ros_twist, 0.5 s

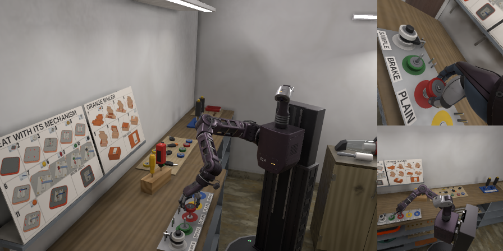R 587 -53 71, 0 0 -100, 91 -41 0, 42, tips 12 11 104, 20 65 105, 5 66 105, -9 36 47, -18 35 43. Base. Camera 1317 777 817, -61 -73 -32, -77 63 4

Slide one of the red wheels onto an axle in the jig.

twist: {linear: {x: 0.000, y: 0.001, z: -0.058}, angular: {x: 0.00, y: 0.00, z: 0.00}}
gripper: {position: 0.027}
thumb: {thumb_x: -0.001, thumb_y: -0.006, thumb_z: 0.003}
index: {index_x: -0.001, index_y: 0.002, index_z: 0.000}
middle: {middle_x: 0.000, middle_y: 0.003, middle_z: 0.001}
ring: {ring_x: 0.000, ring_y: 0.000, ring_z: 0.000}
little: {little_x: 0.000, little_y: 0.000, little_z: 0.000}
cmd_vel: {linear: {x: 0.000, y: 0.000}, angular: {z: 0.000}}
